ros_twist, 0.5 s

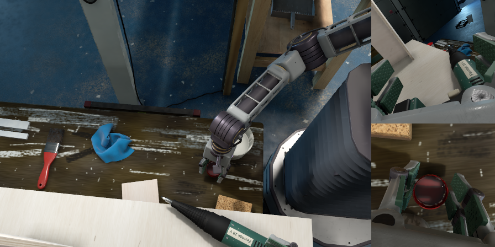R 574 133 47, 10 25 -96, 93 -37 0, 52. L 481 413 350, 90 -43 -7, -43 -88 -19, 112. Camera 602 428 1075, 7 -40 -91, -99 -10 -3

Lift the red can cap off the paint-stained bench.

right_twist: {linear: {x: 0.162, y: -0.091, z: -0.003}, angular: {x: -0.01, y: 0.01, z: -0.01}}
right_gripper: {position: 0.050}
left_twist: {linear: {x: 0.000, y: 0.000, z: 0.000}, angular: {x: 0.00, y: 0.00, z: 0.00}}
left_gripper: {position: 0.112}
